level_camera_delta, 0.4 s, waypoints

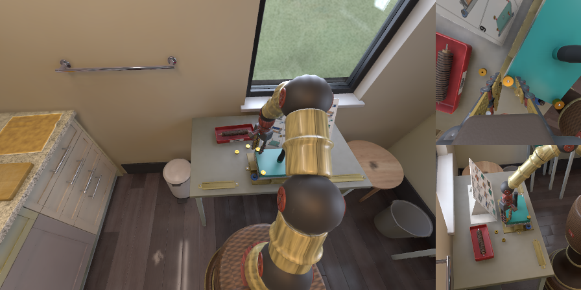R 232 856 619, 0 100 0, 53 0 -85, 35. Base. Camera 951, 0 80 60, 100 0 0

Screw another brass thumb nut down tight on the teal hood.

R496481502501493500507
